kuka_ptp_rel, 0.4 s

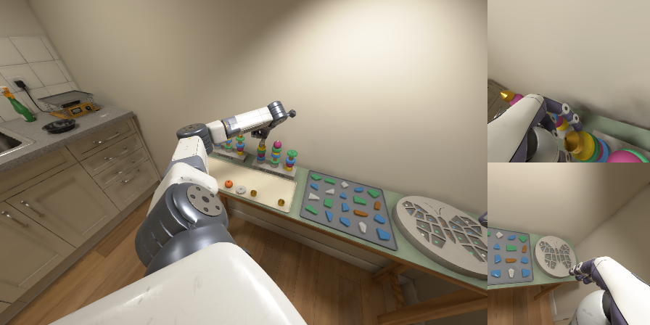R joints 116 15 -78 101 -98 101 -96, 477 31 424, 0 0 -100, 100 0 0, 96, tips 15 -12 123, 21 106 124, 4 106 125, -13 107 122, -28 104 102. L joints 46 74 -39 82 41 -96 88, 493 657 159, 0 0 -100, -2 -100 0, 7, tips -3 -31 124, 32 -61 125, 6 -45 70, -10 -42 62, -22 -40 57. Torso joints 688. Base. Head 63 40. Camera 89 76 610, 35 68 -64, 89 -46 0

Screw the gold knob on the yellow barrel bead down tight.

L: GRIP(19.2)
L: SET_thumb({thumb_x 16.8, thumb_y 4.6, thumb_z -0.3})
L: SET_index({index_x -16.2, index_y -4.7, index_z -0.4})
